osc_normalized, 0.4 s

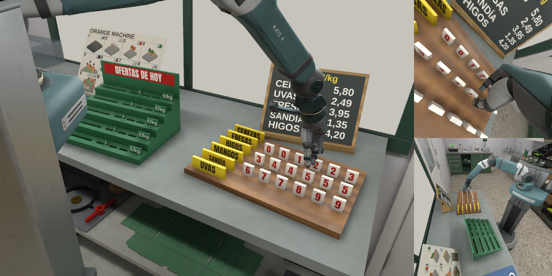R 291 -619 85, -38 2 -93, 73 -61 -31, 11, tips 15 28 124, 16 65 125, 6 43 75. Base. Camera -441 -326 567, 87 -1 -49, 0 -100 2

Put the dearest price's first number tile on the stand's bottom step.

[-0.004, -0.005, -0.112, 0.000, 0.000, 0.000, 0.76, 0.000, 0.000, 0.000, 0.000, 0.000, 0.000, 0.000, 0.000, 0.000, 0.000, 0.000, 0.000]
